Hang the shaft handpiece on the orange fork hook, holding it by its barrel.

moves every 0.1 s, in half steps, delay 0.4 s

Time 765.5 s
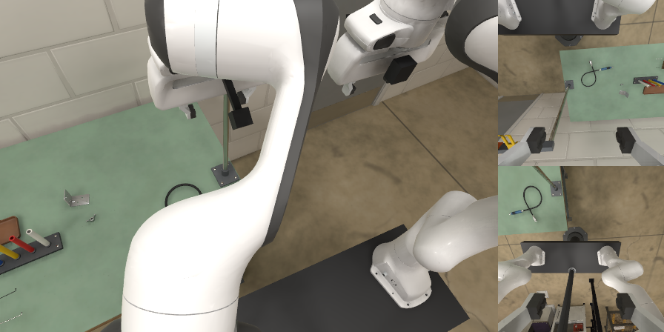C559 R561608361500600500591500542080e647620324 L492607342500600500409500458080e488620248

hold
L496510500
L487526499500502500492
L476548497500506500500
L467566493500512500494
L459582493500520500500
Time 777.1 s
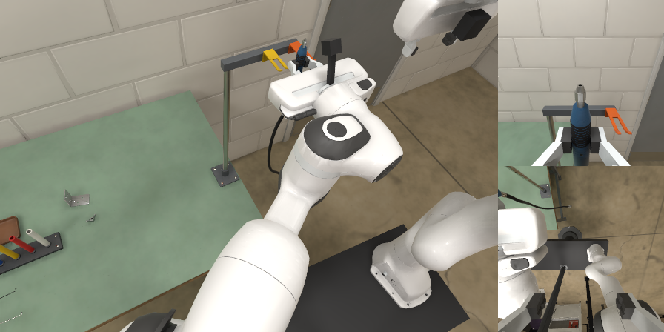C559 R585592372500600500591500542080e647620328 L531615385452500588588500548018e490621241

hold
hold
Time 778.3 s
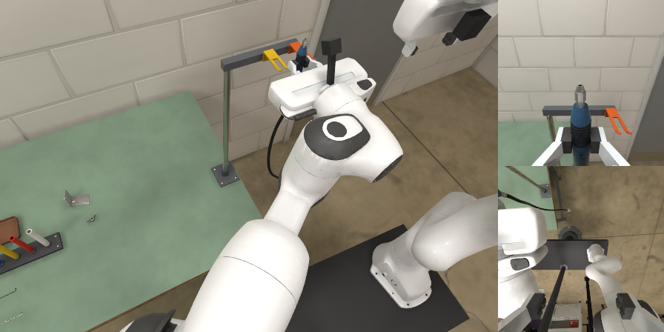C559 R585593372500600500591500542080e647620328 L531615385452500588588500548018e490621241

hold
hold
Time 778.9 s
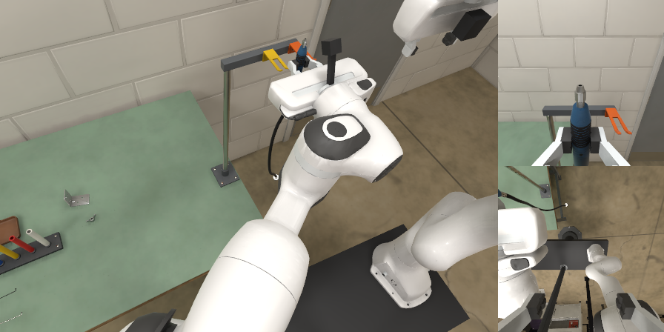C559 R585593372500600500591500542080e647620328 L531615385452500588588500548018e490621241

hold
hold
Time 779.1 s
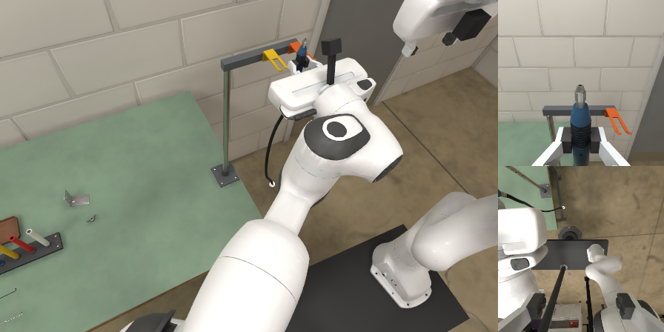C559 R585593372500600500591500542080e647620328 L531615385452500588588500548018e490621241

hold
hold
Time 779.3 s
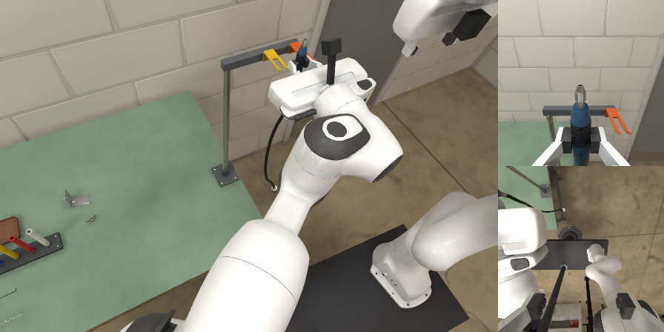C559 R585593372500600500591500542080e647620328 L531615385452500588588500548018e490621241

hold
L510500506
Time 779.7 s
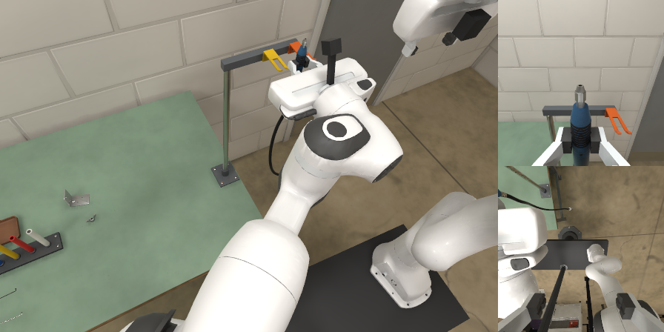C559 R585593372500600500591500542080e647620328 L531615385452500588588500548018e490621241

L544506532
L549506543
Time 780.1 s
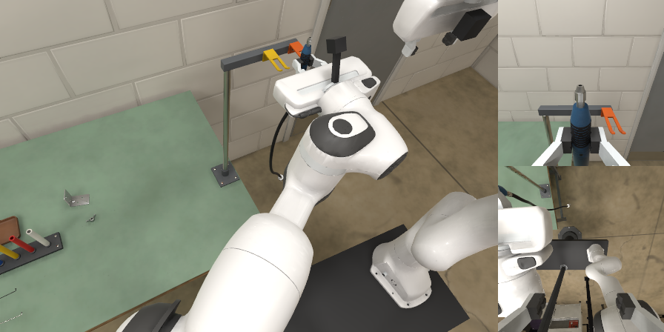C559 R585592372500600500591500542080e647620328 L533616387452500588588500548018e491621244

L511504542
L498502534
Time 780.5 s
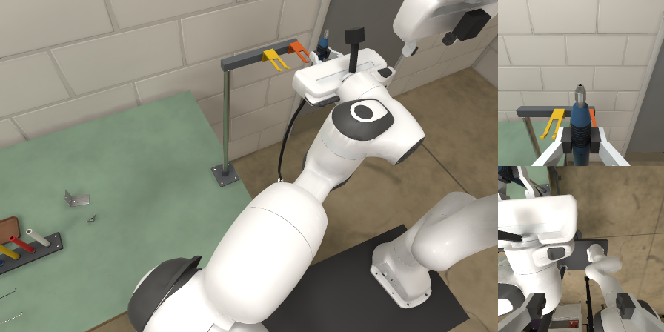C559 R585592372500600500591500542080e647620328 L544617396452501587587500548018e495620257

L485500524
L485500524
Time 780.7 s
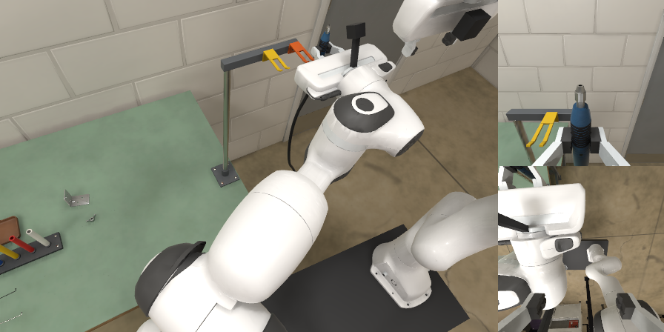C559 R585593372500600500591500542080e647620328 L545618401452501587587500548018e495621263

L486500522
L486504522
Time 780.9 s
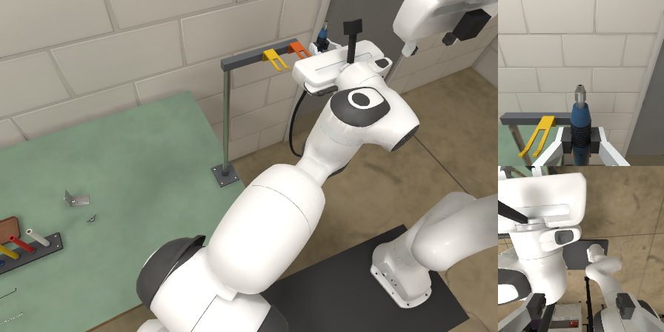C559 R585593372500600500591500542080e647620328 L544618404452500588588500548018e495621265

L486508522
L489512514
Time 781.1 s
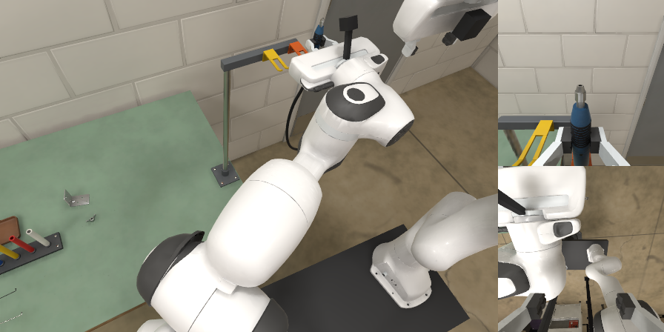C559 R585593372500600500591500542080e647620328 L542618407452500588588500548018e495621267

L494514506
L496510502
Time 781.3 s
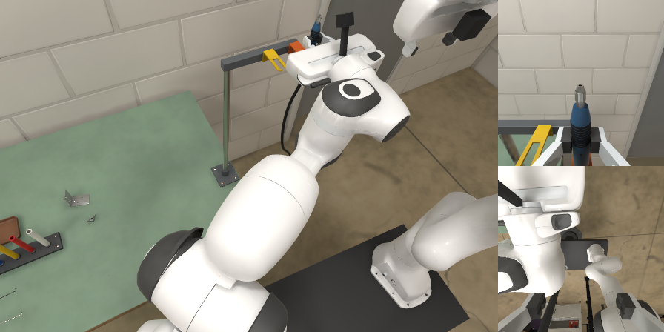C559 R585592372500600500591500542080e647620328 L541618410452500588588500548018e495622268

hold
hold
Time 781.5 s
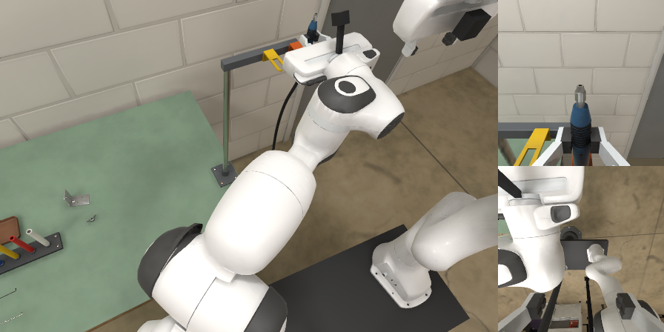C559 R585593372500600500591500542080e647620328 L540619412452500588588500548018e495622270

hold
hold
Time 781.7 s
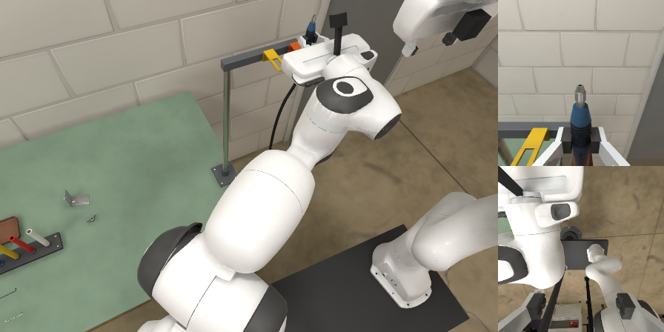C559 R585592372500600500591500542080e647620328 L539620412452500588588500548018e495622270

L500500500500500500500
hold
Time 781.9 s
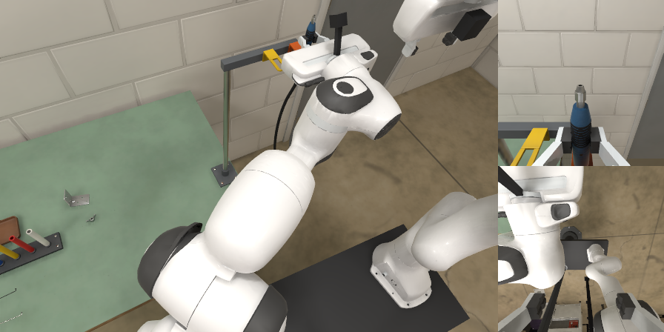C559 R585592372500600500591500542080e647620328 L539620412452500588588500548018e495622270

hold
hold
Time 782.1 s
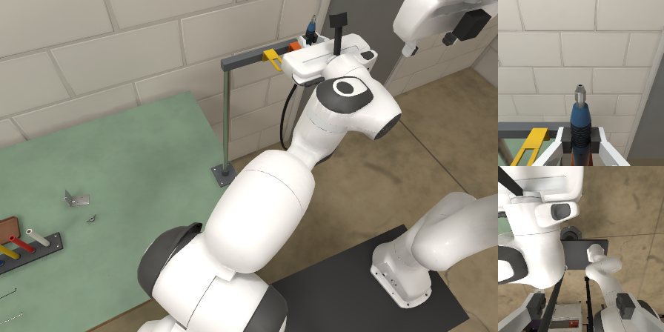C559 R585592372500600500591500542080e647620328 L539620412452500588588500548018e495622270

L500500500500500500530
hold
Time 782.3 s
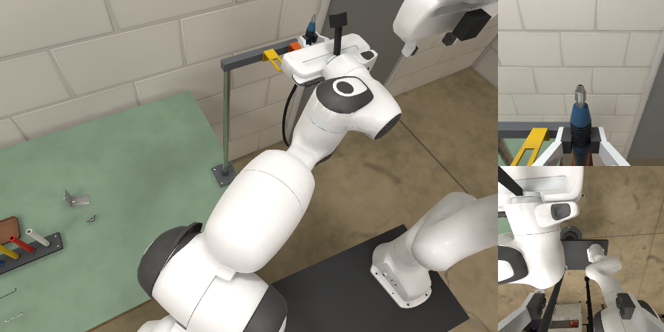C559 R585593372500600500591500542080e647620328 L539620412452500588588500548018e495622270

hold
hold
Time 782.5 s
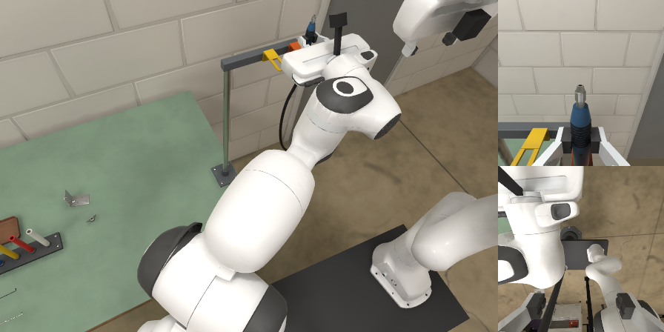C559 R585593372500600500591500542080e647620328 L539620412452500588588500548018e495622270

hold
hold
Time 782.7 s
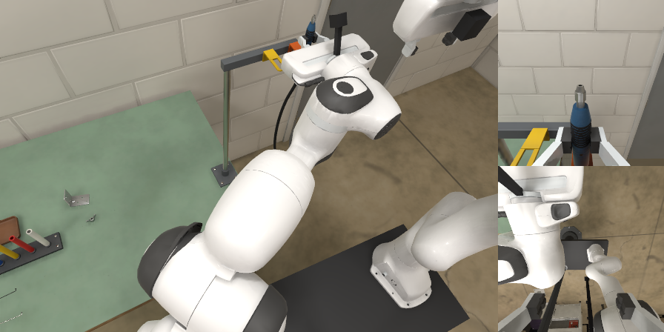C559 R585593372500600500591500542080e647620328 L539620412452500588588500548018e495622270

L502500497500500500518
L511502479
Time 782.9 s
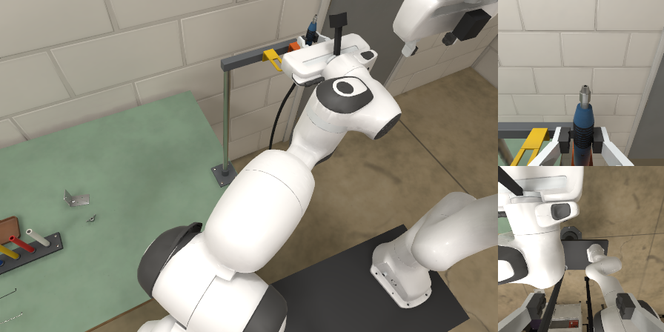C559 R585593372500600500591500542080e647620328 L539620412452500588588500548034e495622270

L524502454500500500514
L537498429
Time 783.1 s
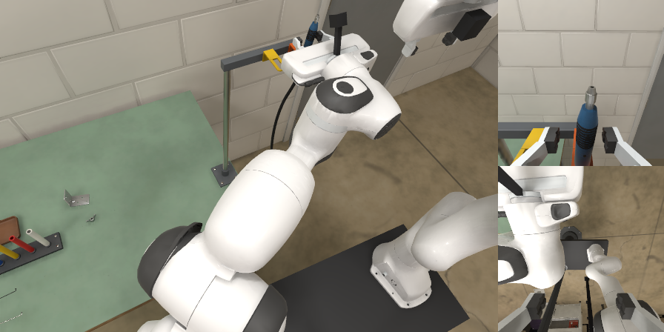C559 R585593372500600500591500542080e647620328 L539620412452500588588500548048e495622270

L543498421
L539498427
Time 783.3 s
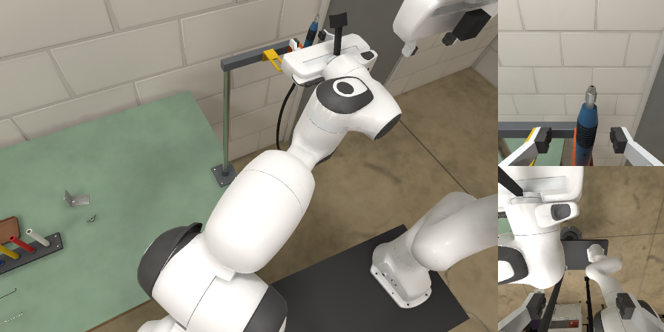C559 R585593372500600500591500542080e647620328 L539620412452500588588500548066e495622270

L531498444
L517498468
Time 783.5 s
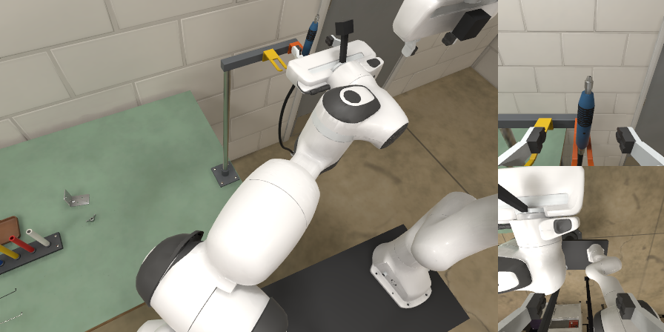C559 R585593372500600500591500542080e647620328 L542621407452500588588500548080e495621267

hold
hold
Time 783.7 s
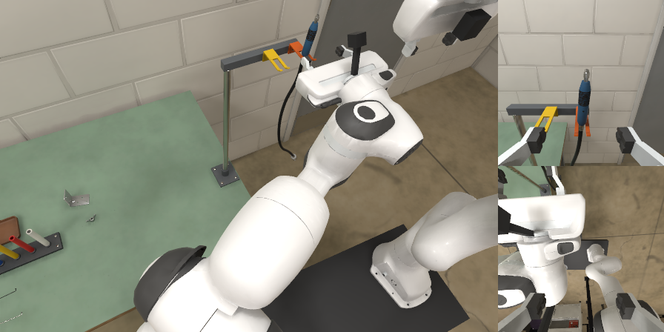C559 R585592372500600500591500542080e647620328 L548620396453500588588500547080e495621261

hold
hold
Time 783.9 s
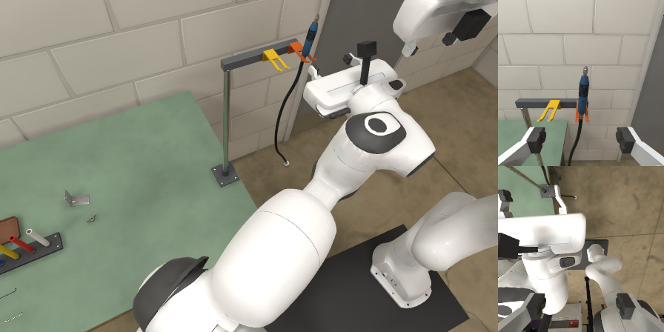C559 R585592372500600500591500542080e647620328 L551620391453500588588500547080e495620257

L500500500
hold
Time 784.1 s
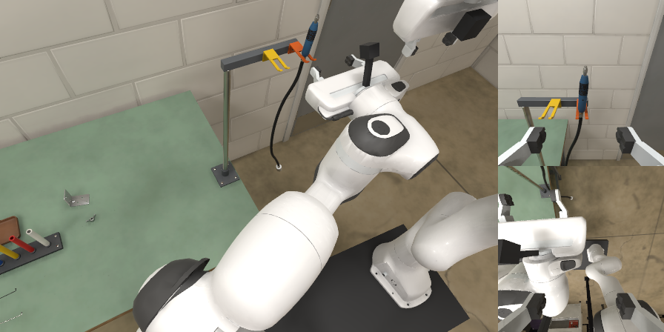C559 R585593372500600500591500542080e647620328 L551620391452500588588500548080e495620256

hold
hold
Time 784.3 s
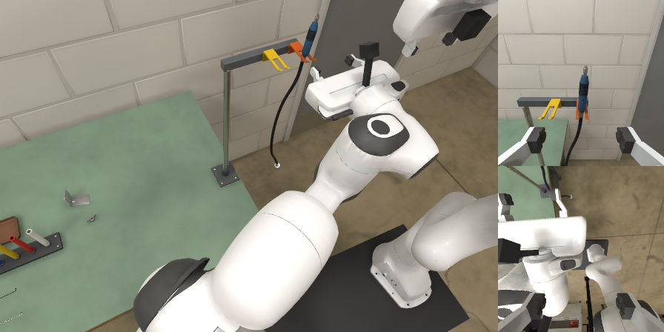C559 R585592372500600500591500542080e647620328 L551620391452500588588500548080e495620256

hold
hold
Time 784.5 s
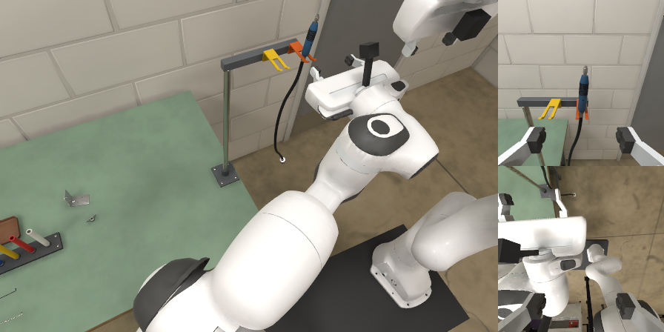C559 R585593372500600500591500542080e647620328 L551620391452500588588500548080e495620257

hold
hold
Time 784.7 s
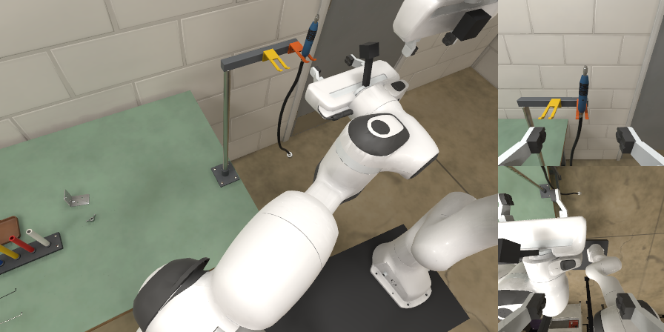C559 R585592372500600500591500542080e647620328 L551620391452500588588500548080e495620256

hold
hold
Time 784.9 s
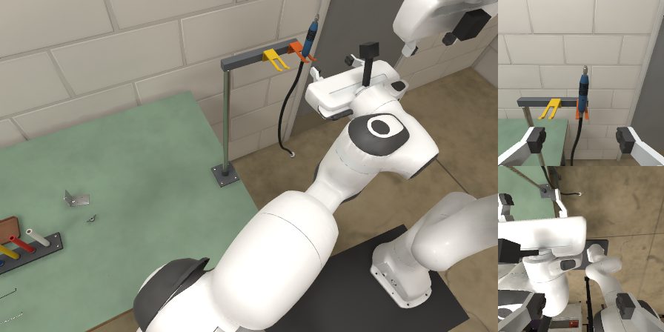C559 R585592372500600500591500542080e647620328 L551620391452500588588500548080e495620256

hold
hold
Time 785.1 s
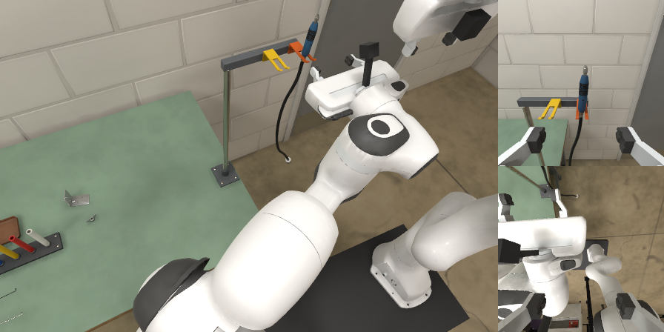C559 R585592372500600500591500542080e647620328 L551620391452500588588500548080e495620256

hold
hold
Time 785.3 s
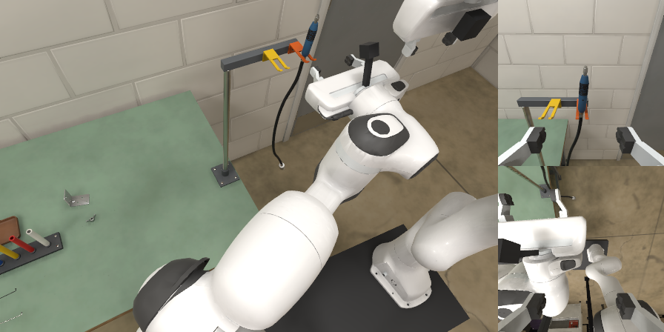C559 R585593372500600500591500542080e647620328 L551620391452500588588500548080e495620256

hold
hold
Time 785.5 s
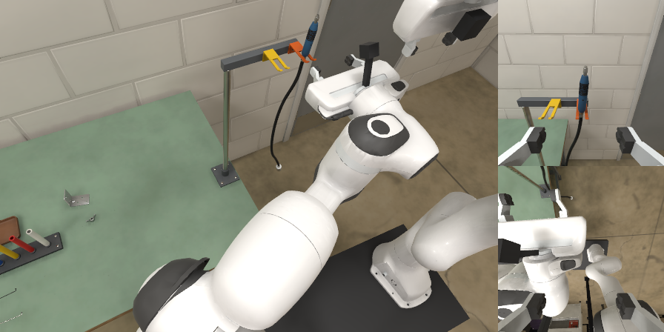C559 R585593372500600500591500542080e647620328 L551620391452500588588500548080e495620256

hold
hold
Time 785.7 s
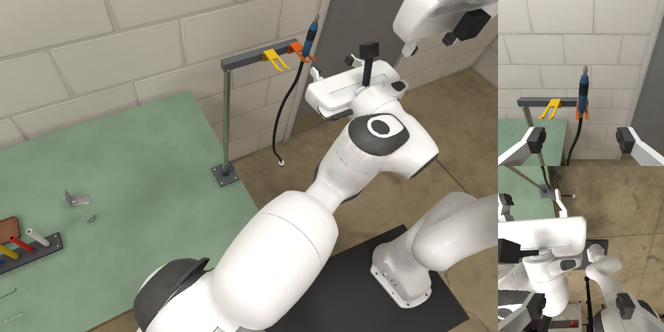C559 R585593372500600500591500542080e647620328 L551620391452500588588500548080e495620256

hold
hold
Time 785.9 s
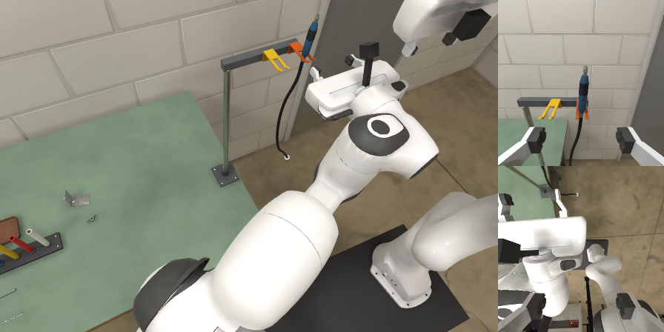C559 R585593372500600500591500542080e647620328 L551620391452500588588500548080e495620256

hold
hold
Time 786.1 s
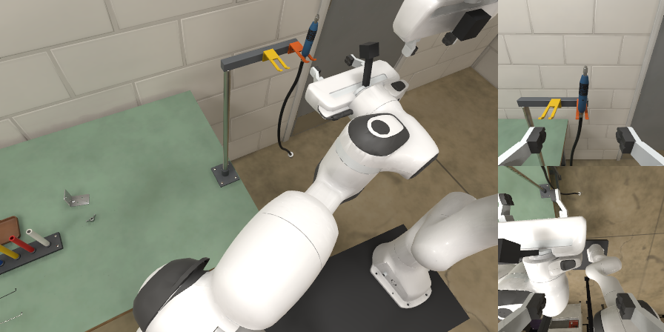C559 R585593372500600500591500542080e647620328 L551620391452500588588500548080e495620256

hold
hold
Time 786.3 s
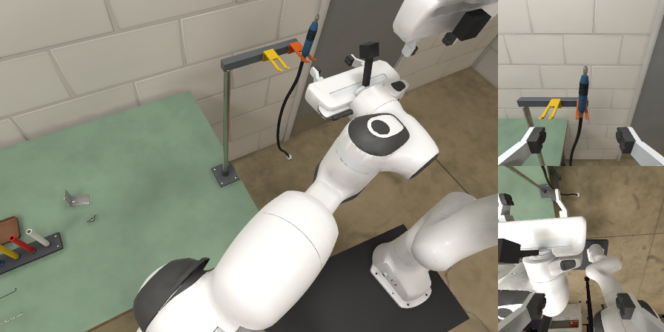C559 R585593372500600500591500542080e647620328 L551620391452500588588500548080e495620256

hold
hold
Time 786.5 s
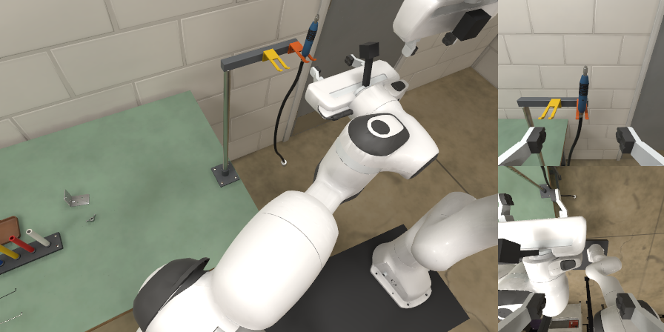C559 R585592372500600500591500542080e647620328 L551620391452500588588500548080e495620256

hold
hold
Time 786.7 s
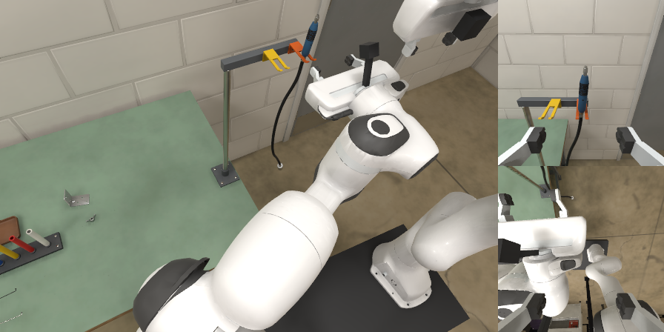C559 R585592372500600500591500542080e647620328 L551620391452500588588500548080e495620256

hold
hold
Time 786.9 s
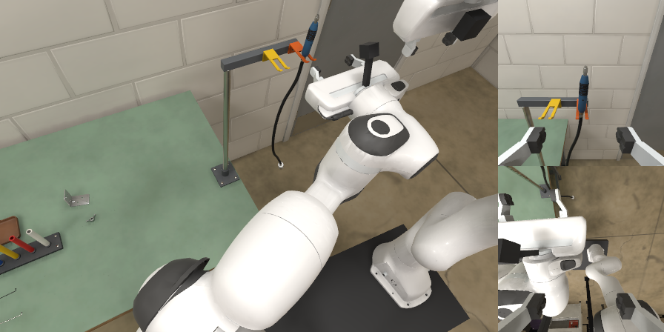C559 R585592372500600500591500542080e647620328 L551620391452500588588500548080e495620256

hold
hold
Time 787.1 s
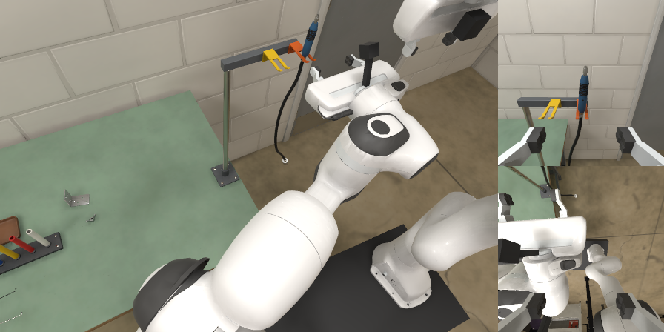C559 R585593372500600500591500542080e647620328 L551620391452500588588500548080e495620256

hold
hold
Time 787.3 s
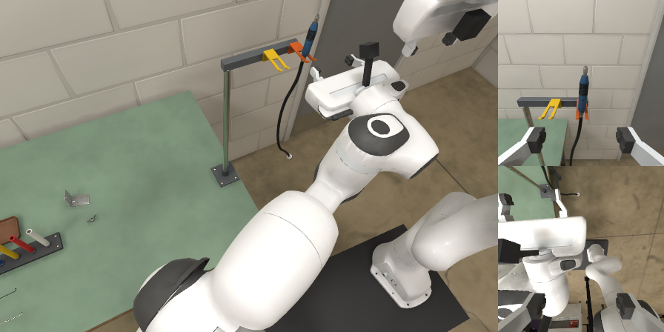C559 R585593372500600500591500542080e647620328 L551620391452500588588500548080e495620256

hold
hold
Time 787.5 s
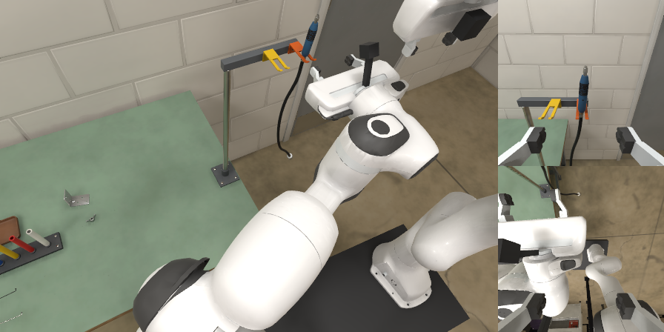C559 R585593372500600500591500542080e647620328 L551620391452500588588500548080e495620256

hold
hold
